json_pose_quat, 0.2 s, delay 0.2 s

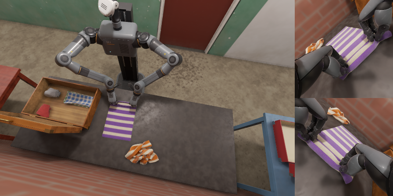R 487 -11 799, -1 7 -100, 99 14 0, 0, tips 17 36 124, 24 52 125, 6 51 125, -13 48 121. L 491 141 799, -2 -7 -100, -96 27 0, 0, tips 17 -36 124, 24 -50 125, 6 -52 125, -13 -48 121. Base. Camera 930 286 1999, -39 -1 -92, -9 100 3
{"right": {"position": [0.487, -0.011, 0.799], "rotation": [0.026, -0.654, -0.756, -0.025], "gripper": 0.000, "thumb": [0.017, 0.036, 0.124], "index": [0.024, 0.052, 0.125], "middle": [0.006, 0.051, 0.125], "ring": [-0.013, 0.048, 0.121]}, "left": {"position": [0.491, 0.141, 0.799], "rotation": [0.029, 0.604, -0.796, 0.022], "gripper": 0.000, "thumb": [0.017, -0.036, 0.124], "index": [0.024, -0.050, 0.125], "middle": [0.006, -0.052, 0.125], "ring": [-0.013, -0.048, 0.121]}, "base": [0.000, 0.000, 0.000]}

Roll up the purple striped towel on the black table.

{"right": {"position": [0.513, -0.014, 0.807], "rotation": [0.122, -0.650, -0.748, 0.054], "thumb": [0.023, 0.079, 0.100], "index": [0.022, 0.026, 0.112], "middle": [0.006, 0.039, 0.117], "ring": [-0.012, 0.047, 0.121]}, "left": {"position": [0.519, 0.141, 0.808], "rotation": [0.121, 0.605, -0.784, -0.063], "thumb": [0.023, -0.078, 0.100], "index": [0.022, -0.025, 0.112], "middle": [0.006, -0.039, 0.117], "ring": [-0.012, -0.048, 0.121]}}
